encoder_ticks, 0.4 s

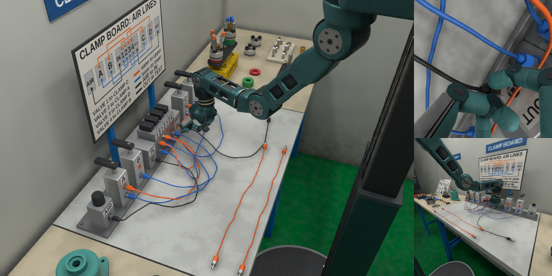R joints 19 28 65 2 -105 -22, 559 -122 35, 48 11 -87, 87 -2 49, 23, tips 0 28 103, 13 8 135, -13 8 135. Torso joints 792. Base. Camera 29 923 973, 31 -71 -64, -92 -40 0
2267,2366,2785,2069,853,1801,23,0,28,103,13,8,135,-13,8,135,792,0,0,2048

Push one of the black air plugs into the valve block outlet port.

2288,2400,2722,2104,854,1764,8,0,29,104,9,6,133,-9,5,132,792,0,0,2048
